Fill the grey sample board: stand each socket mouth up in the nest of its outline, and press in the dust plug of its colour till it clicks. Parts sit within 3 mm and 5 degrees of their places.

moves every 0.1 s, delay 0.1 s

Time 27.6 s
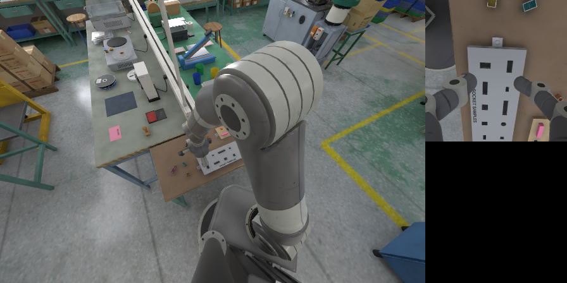C560 R483682329500600500458500591045t500464676i530624657m500532678r470624657e516531284 E520560

R462530478t500503500i500501500m500497500r500501500
R464531478500500501500t500506499i500499501m500491498r500499501
R471529482t500516496i500495504m500479493r500495504
R479526487t500502500i500500499m500498500r500500499
R488520492500501501500i500505496m500508503r500505496
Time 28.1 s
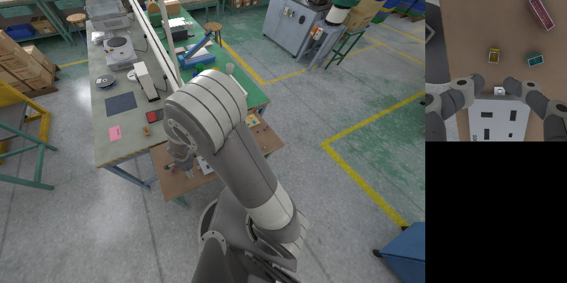C560 R464699318501600500458501591015t500476674i530618662m500515674r470618662e498541286 E520560

R495514496t500494502i500505496r500505496
R498506499i500505496r500505496
Ri500504496r500504496
R500500500i500503497r500503497
Ri500503497r500503497
R501502500t500504500i500503497m500496500r500503497
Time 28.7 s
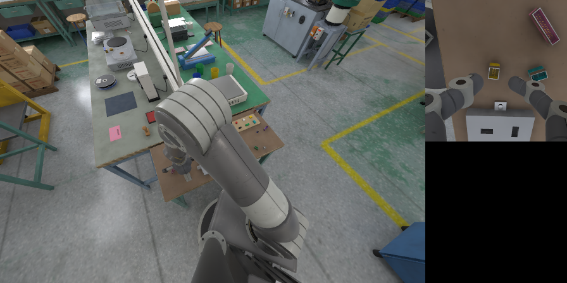C560 R462704316500600500459500591032t500471676i530622660m500526678r470622660e493546288 E520560

R502510499500503500500m500495500
R503519498500506500500t500504500m500495500
R501520499t500504500m500495500
R500515500t500504500m500495500
R501507500t500504500m500495500
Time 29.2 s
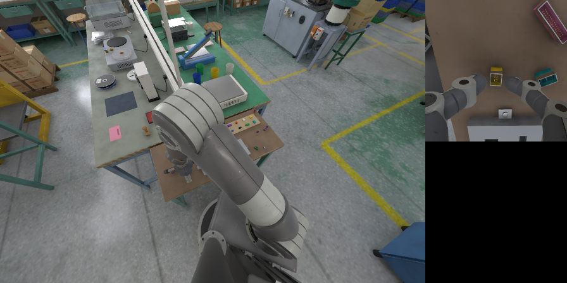C560 R462711316500600499464501593022t500476676i530621660m500521678r470621660e490550291 E520560

R501502499t500504500m500495500
Rt500504500m500495500
R500500500t500501500m500498499
Rt500502499i500502498m500494497r500502498
R500500500500501500500t500505498i500499501m500490496r500499501
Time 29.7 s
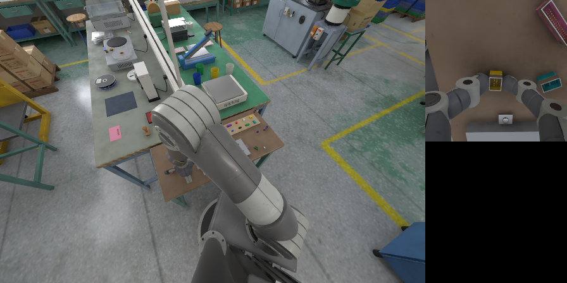C560 R462712316500600500464500593014t500479676i530621660m500516679r470621660e489551292 E520560

Rt500507497i500494504m500489495r500494504
Ri500492506r500492506
R501498500i500492506m500489496r500492506
R502492501t500507498i500492505r500492505
R504485502i500492505r500492505
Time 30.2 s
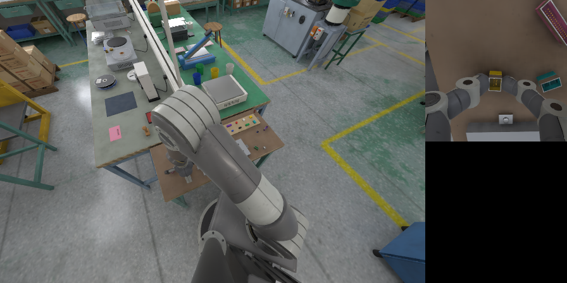C560 R462712316500600500465500594012t500480675i530614666m500515677r470614666e489551291 E520560

R516483507500499501500i500493504r500493504
R530485512500498502500i500492504r500493504
R541489517499499502500
R546492520498499502500i500494503r500495503
R548495520498498502500i500494503r500496502
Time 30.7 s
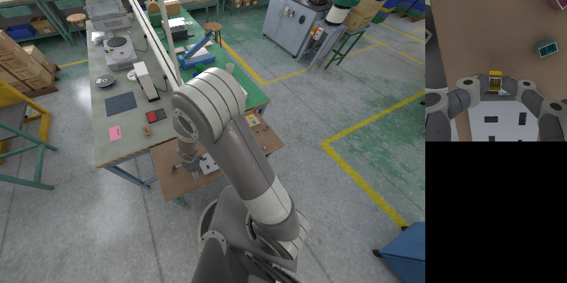C560 R474705321498600500463500593012t500480675i530601674m500515678r470602673e501544295 E520560

R550497521499498502500
R549498521499498503500
R549499521r500498500
R549501521499499502500
R547502520498498502500r500498501
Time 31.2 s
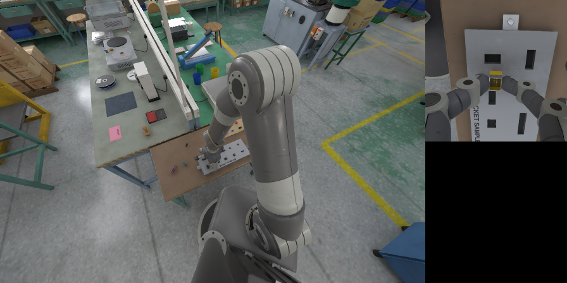C560 R498703331493600497460500592012t500480675i530595676m500515678r470597675e525541307 E520560

R543503518498498502500
R535505515
R523507510500500501500
R512508505
R505505502500500500500
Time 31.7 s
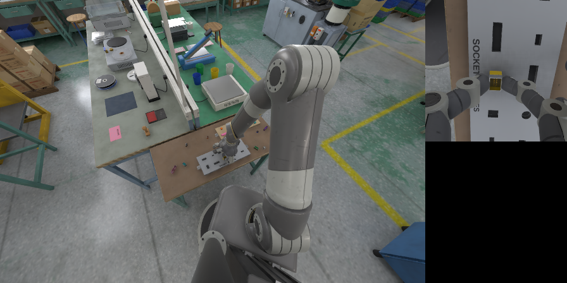C560 R521705341490599495457500590012t500480675i530595676m500515678r470595676e545544314 E520560

hold
hold
R500501500
R501503500500499500500
R501504500
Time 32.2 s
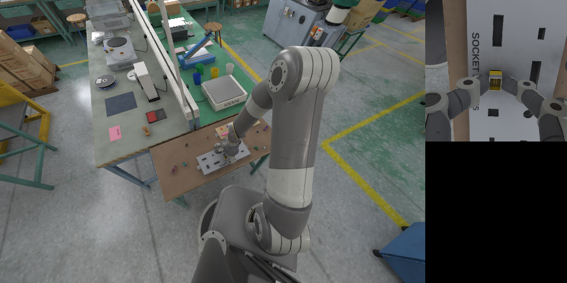C560 R523707342490599495457500590012t500480675i530595676m500515678r470595676e546545315 E520560

R502504501501499499500
R500503500503500495500
R497502498504500491500
R496501498504500492500
hold
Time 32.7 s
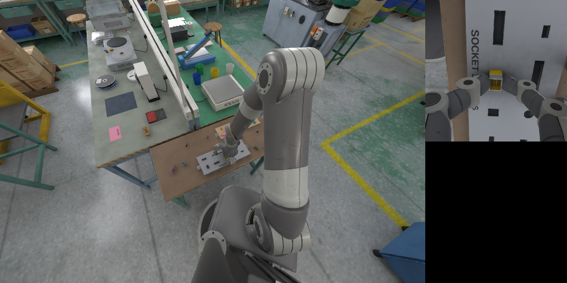C560 R523708342494600497456500590012t500481675i530595676m500515678r470595677e536546315 E520560

R500501500501500499500
R501501500
hold
Rt500503499m500494498
Rt500499500m500499500
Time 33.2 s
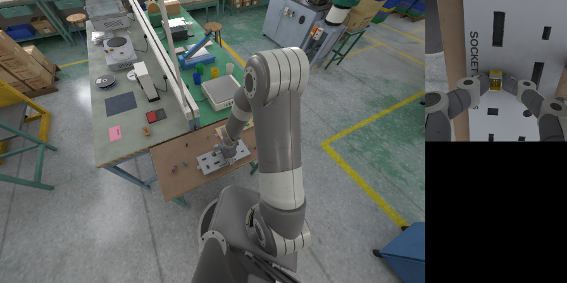C560 R523708342500600500456500590012t500481675i530595676m500515678r470595677e532545313 E520560

Rt500498500m500501500
Rt500497500m500503500
Rt500496500m500504500
Rt500494500i500508496m500508500r500508496
Rt500492501i500517491m500508500r500517491
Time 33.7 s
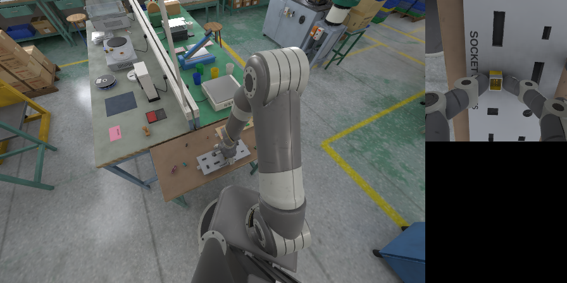C560 R523709342500600500456500590017t500478675i530595676m500519678r470595676e531545313 E520560

Rt500492501i500517490m500508500r500517490
Rt500493501i500516489r500515490
Ri500513490m500501500r500512491
R500496500t500501500i500511491m500496499r500511491
R499489500t500508498i500502498m500487496r500502498
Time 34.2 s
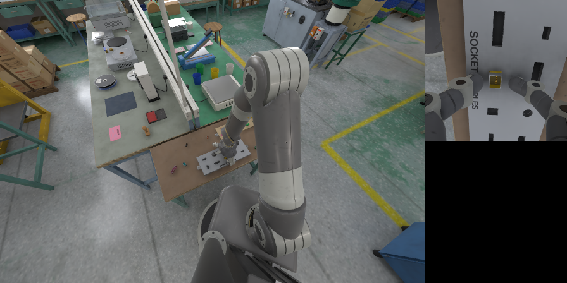C560 R523708342500600500456500590033t500471675i530619661m500527678r470619662e531545313 E520560

R494485507500503500500t500516495i500493506m500478492r500497503
R486488519500508500500t500518494i500492506m500477491r500492506
R479492531500512500500t500496502i500505496m500510504r500505496e491505503
R474495538500515500500t500490504
R471497540500516500500
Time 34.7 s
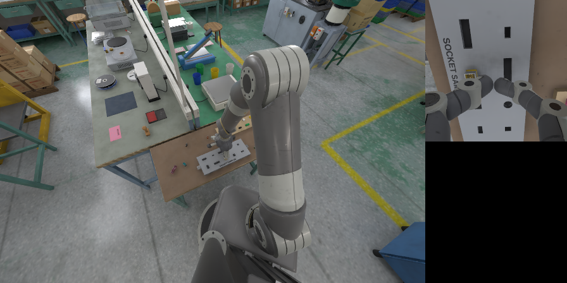C560 R516702352500600500469500595009t500481673i530620661m500513674r470620661e530543311 E520560

R470498540500516500500
R471500541500516500500
R471501541500516500500
R473501538501515500500
R476502532501513500500
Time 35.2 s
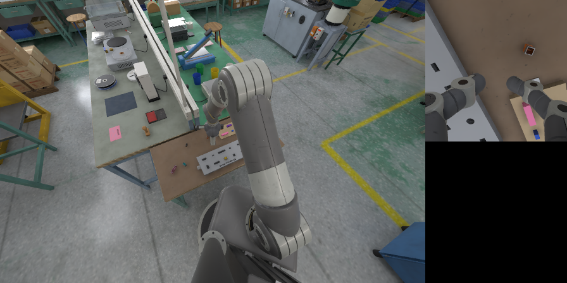C560 R499702374500600499500501600027t500474676i530624657m500524678r470624657e518553317 E520560

R483504525501510500500
R489505517501506501500
R494504510501503501500
hold
hold
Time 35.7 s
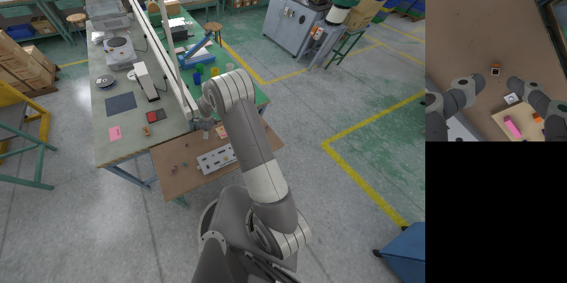C560 R492704385500600499514501599027t500474676i530624657m500524678r470624657e512562321 E520560

hold
R500510499500504500500t500504500m500496500
R500520499500506500500
R500521500500504500500t500505500m500496500
R500515500t500504500m500496500
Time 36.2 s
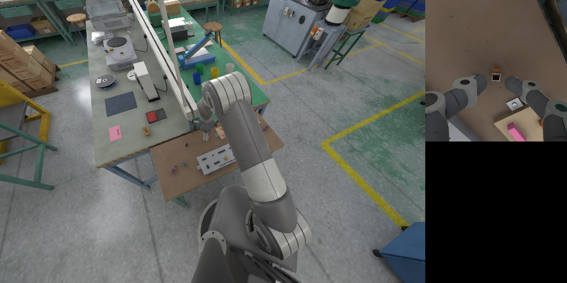C560 R492708384500600499518500598022t500476676i530624657m500521678r470624657e511565322 E520560

R500508500t500504500m500496500
R500502500t500504500m500496500
Rt500504500m500496500
Rt500504500m500496500
Rt500504500m500496500
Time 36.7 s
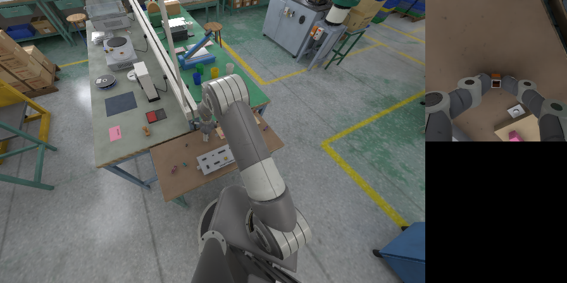C560 R492713384500600500520500598010t500482676i530624657m500516678r470624657e511568324 E520560

Rt500502499m500497498
Rt500504498i500497502m500492497r500497503
Rt500506497i500492506m500489495r500492506
R501499500i500493506r500491507
R502492499t500507498i500492506m500489496r500492506
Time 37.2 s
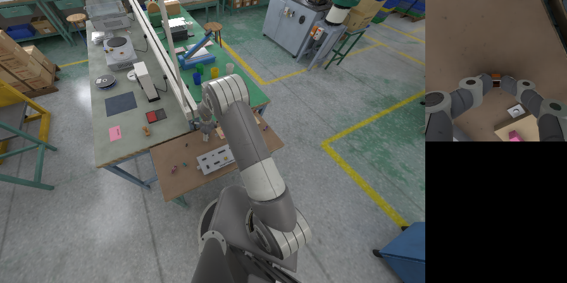C560 R492713384500600500520500598008t500484675i530619662m500514677r470619662e511568324 E520560

R505484498501498500500i500492506r500492506
R517482495501494501500i500492506r500492505
R531485491500489502500t500507497i500492505r500492505
R544490488499486503500i500492505r500492505
R550493486499483504500i500493504r500492505
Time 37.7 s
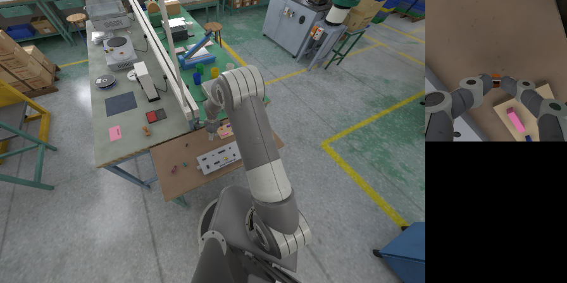C560 R502705381498600501507499600007t500484676i530607670m500515678r470607670e518560322 E520560

R552495485500482504500i500493504r500492504
R552497484500483503500
R552499484499483503500
R552501485498482503500i500498501r500496501
R546503487498484503500
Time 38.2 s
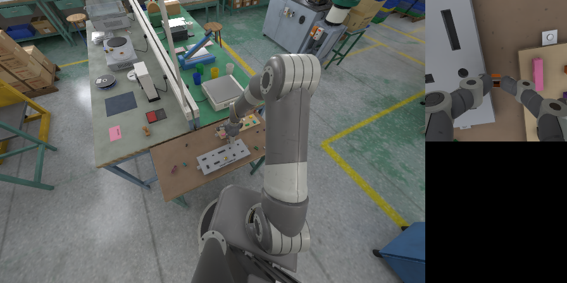C560 R530703373492600499474499596007t500484675i530599675m500515678r470597675e544552321 E520560

R537504490498488502500
R525506493499492501500
R514508496499496501500
R506505498
R502501500500500500500
